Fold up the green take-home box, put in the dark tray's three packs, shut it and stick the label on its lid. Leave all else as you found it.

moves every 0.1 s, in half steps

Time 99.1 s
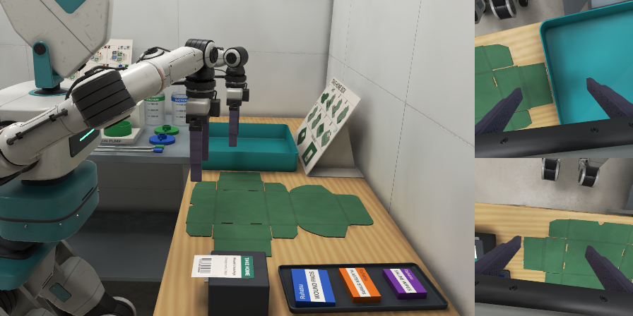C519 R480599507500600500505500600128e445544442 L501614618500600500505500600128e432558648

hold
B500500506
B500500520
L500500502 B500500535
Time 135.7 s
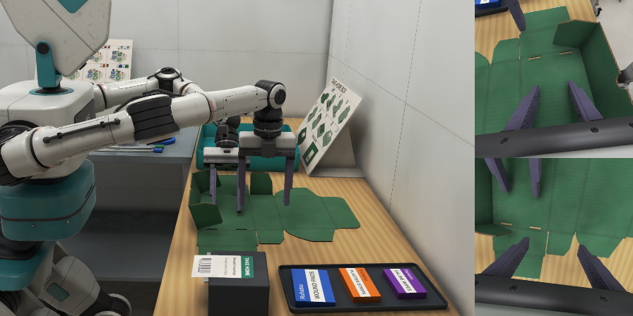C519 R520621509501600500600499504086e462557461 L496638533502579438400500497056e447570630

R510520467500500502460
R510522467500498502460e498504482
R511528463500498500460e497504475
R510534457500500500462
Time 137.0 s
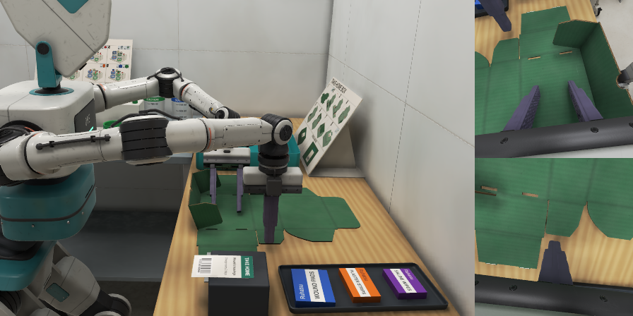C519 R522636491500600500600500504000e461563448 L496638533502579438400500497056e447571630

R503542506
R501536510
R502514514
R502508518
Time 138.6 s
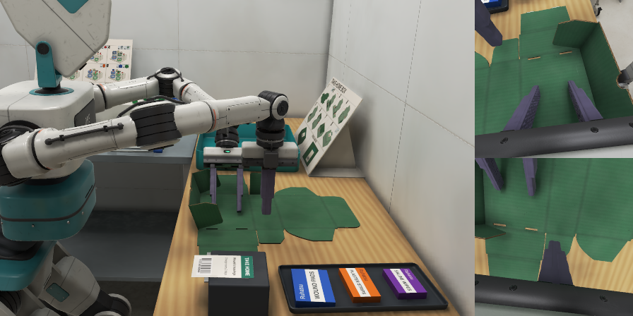C519 R521627512500600500600500504000e463560462 L496638533502579438400500497056e447571630

R501532569
R501552557
R503560541
R503542521
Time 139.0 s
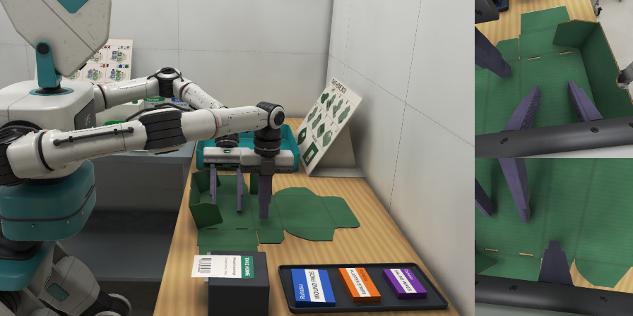C519 R520636522500600500600500504000e465566473 L496638533502579438400500497056e447570630

R503512506
R504472501
R502442498500500500540e493466505
R501434492500500500540e490460499
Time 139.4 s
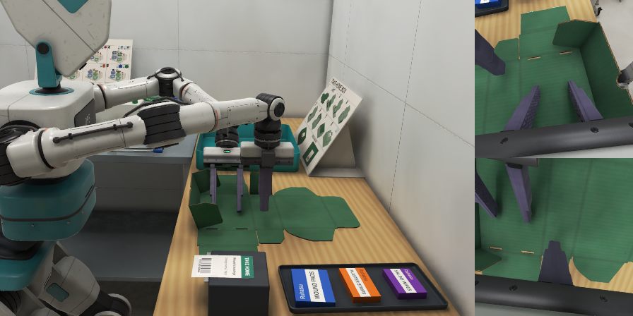C519 R521631523500600500600500504000e464563474 L496638533502579438400500497056e447570630

R499442480500500500540
R495452459500500502540
R491462448500500502540
R495480465500500500540
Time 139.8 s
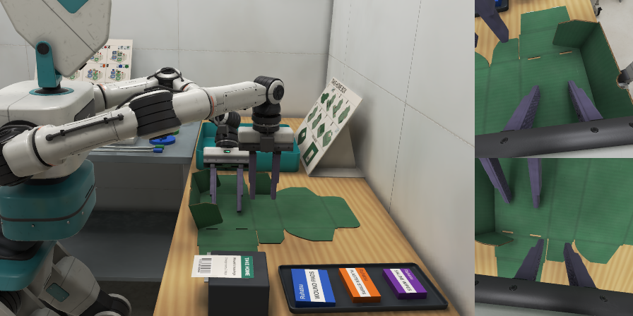C519 R519619515501600500600499504050e462556467 L496638533502579439400500497056e447570630

R500494488500500500540
R504504501500500502540
R504504501500500502540
R502504498500500502526
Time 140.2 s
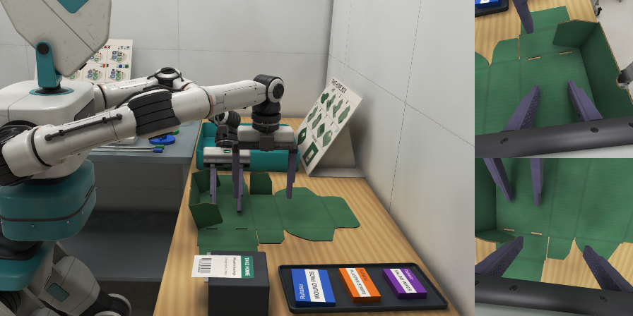C519 R518619514500600500600500504126e462556466 L496638533502579438400500497056e447570630

hold
hold
R504504501
hold
R504506497500496500460
